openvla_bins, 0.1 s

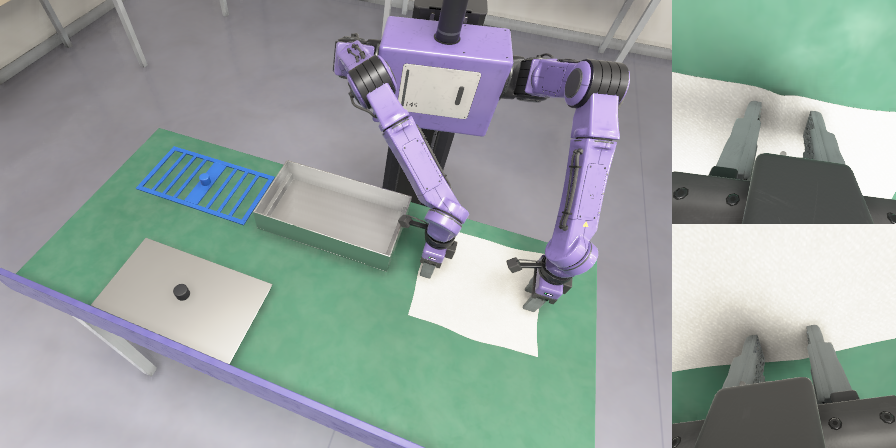R 239 107 1053, -1 59 80, -36 75 -56, 41. L 480 182 1000, 0 60 80, -36 75 -56, 41. Base. Camera 923, 1 -59 -81

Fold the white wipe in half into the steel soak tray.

128 128 128 129 128 128 84 128 128 128 129 128 128 83 128 128 128
